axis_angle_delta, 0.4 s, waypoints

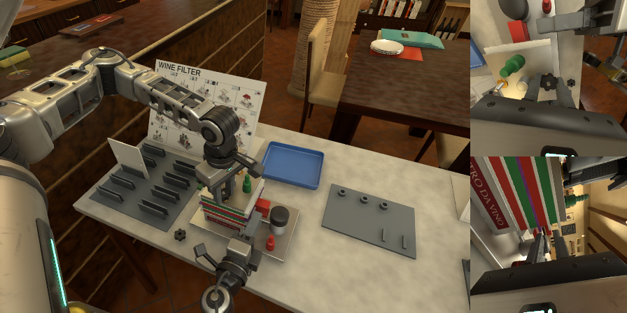R 433 88 98, 86 51 0, 0 0 100, 21. L 391 166 151, 0 0 -100, -98 -18 0, 29. Base. Camera 192 -179 662, 40 59 -70, 82 -57 -1

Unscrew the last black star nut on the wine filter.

right position: 0.0 0.0 0.0
left position: 0.0 0.0 0.0; rotation: 0.00 0.00 1.00 49.8; gripper: 0.0
base: 0.0 0.0 0.0
